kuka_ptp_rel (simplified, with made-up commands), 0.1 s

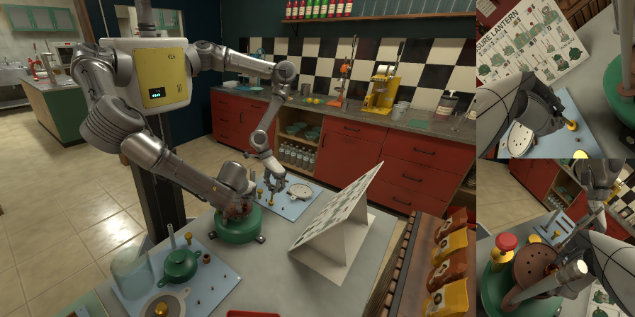R joints 74 32 -112 75 -33 30 88, 547 1 125, 0 0 -100, -25 97 0, 20, tips 15 26 134, 16 78 136, 7 47 80, -11 43 71. L joints 68 50 -123 110 4 -54 127, 555 195 98, -1 -1 -100, -100 0 1, 9, tips 16 -36 134, 26 -61 136, 6 -63 136, -11 -47 60. Torso joints 894. Base. Camera 980 -506 700, -59 65 -48, 74 67 0

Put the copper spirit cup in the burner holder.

R: GRIP(13.8)
R: SET_thumb({thumb_x 0.3, thumb_y 1.1, thumb_z 0.0})
R: SET_index({index_x 0.0, index_y -1.4, index_z 0.0})
L: GRIP(9.9)
L: SET_thumb({thumb_x -0.3, thumb_y 1.2, thumb_z -0.1})
L: SET_index({index_x 0.2, index_y -1.0, index_z 0.3})
L: SET_middle({middle_x 0.0, middle_y -1.0, middle_z 0.4})
